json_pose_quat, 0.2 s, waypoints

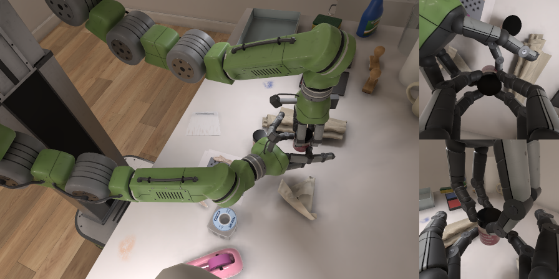R 680 151 112, 49 84 -23, 86 -51 0, 126, tips 18 -79 145, 18 83 142, -18 26 150, -18 -25 149. L 684 154 131, -1 0 -100, -30 95 0, 21, tips 19 18 145, 18 -18 145, -18 -16 145, -18 17 145. Camera 703 -299 736, -32 49 -81, 91 39 -12
{"right": {"position": [0.680, 0.151, 0.112], "rotation": [0.310, -0.680, -0.387, -0.540], "gripper": 0.126, "thumb": [0.018, -0.079, 0.145], "index": [0.018, 0.083, 0.142], "middle": [-0.018, 0.026, 0.150], "ring": [-0.018, -0.025, 0.149]}, "left": {"position": [0.684, 0.154, 0.131], "rotation": [0.004, 0.152, -0.988, 0.001], "gripper": 0.021, "thumb": [0.019, 0.018, 0.145], "index": [0.018, -0.018, 0.145], "middle": [-0.018, -0.016, 0.145], "ring": [-0.018, 0.017, 0.145]}}

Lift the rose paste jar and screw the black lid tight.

{"right": {"rotation": [0.310, -0.680, -0.388, -0.539], "index": [0.018, 0.083, 0.143], "middle": [-0.018, 0.013, 0.147], "ring": [-0.018, -0.012, 0.146]}, "left": {"position": [0.683, 0.153, 0.130], "rotation": [0.004, -0.061, -0.998, 0.000], "gripper": 0.006, "thumb": [0.017, -0.008, 0.131], "index": [0.022, 0.022, 0.120], "middle": [-0.013, 0.019, 0.125], "ring": [-0.014, -0.020, 0.124]}}
